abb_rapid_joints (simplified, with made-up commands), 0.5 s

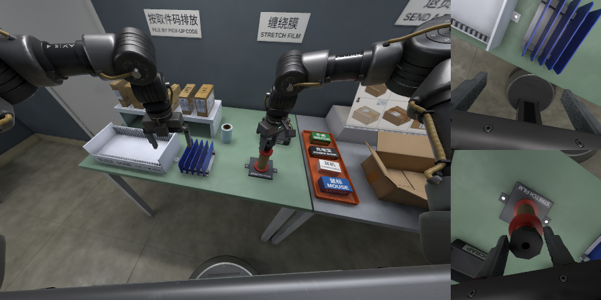R joints 112 23 -115 99 -71 17 136, 540 -193 163, 0 0 -100, -47 88 0, 51. L joints 111 23 -100 103 -84 18 169, 513 168 212, 0 0 -100, 0 -100 0, 110. Torso joints 722. Base. Camera 129 -3 596, 67 -3 -74, -5 -100 0
T_ROB_R: MoveAbsJ [111.8,23.3,-115.0,99.1,-71.0,17.1,136.0], v10, fine, tool0;
T_ROB_R: g_MoveTo 50.9;
T_ROB_L: MoveAbsJ [110.7,23.4,-100.4,103.1,-83.7,18.0,168.9], v10, fine, tool0;
T_ROB_L: g_MoveTo 110.0;
Set_torso [722.0];
Set_base [0.0,0.0,0.0];

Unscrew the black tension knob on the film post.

T_ROB_R: MoveAbsJ [111.4,23.3,-114.6,98.9,-71.5,16.9,161.4], v10, fine, tool0;
T_ROB_R: g_MoveTo 28.9;
T_ROB_L: MoveAbsJ [110.6,23.4,-100.5,103.1,-83.6,17.8,168.9], v10, fine, tool0;
Set_torso [723.3];
